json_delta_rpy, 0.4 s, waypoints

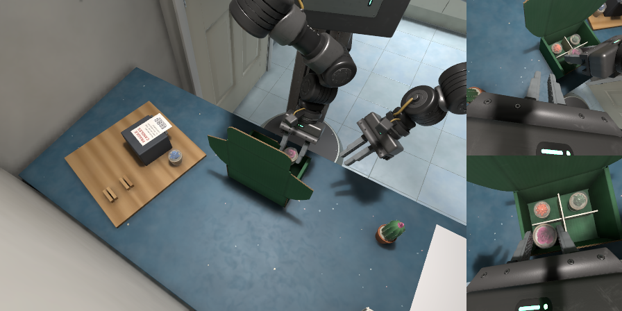R 522 -52 107, 49 -16 -86, -31 -95 0, 47. L 539 93 176, 36 -57 -74, -85 -53 0, 16. Base. Camera 978 -73 857, -48 -17 -86, -26 97 -4

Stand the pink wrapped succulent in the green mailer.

{"right": {"position": {"x": 1.5, "y": 0.3, "z": -55.2}, "rotation": {"roll": 0.1, "pitch": -0.3, "yaw": 0.1}, "grip": 0.42}, "left": {"position": {"x": 0.4, "y": -0.1, "z": -0.2}}}
